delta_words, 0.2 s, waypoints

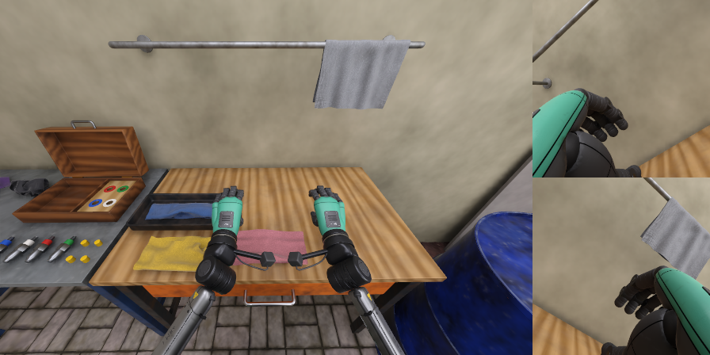R 145 398 381, -1 59 81, -1 -81 59, 44, tips 14 17 124, 21 76 125, 4 76 125, -13 77 122, -28 78 110. L -82 396 378, 0 59 81, 0 81 -59, 44, tips 15 -17 124, 21 -76 125, 4 -76 125, -13 -77 122, -27 -79 109. Base. Head 0 34. Camera 1390, 0 61 79, 100 0 0

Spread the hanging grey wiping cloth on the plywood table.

R right 6 up 21 away 20 tipaway 8 close 1t500500500r500500500l500500500 L right 7 up 19 away 19 tipaway 8 close 1t500500500r500500500l500500500 B500500500 E499498
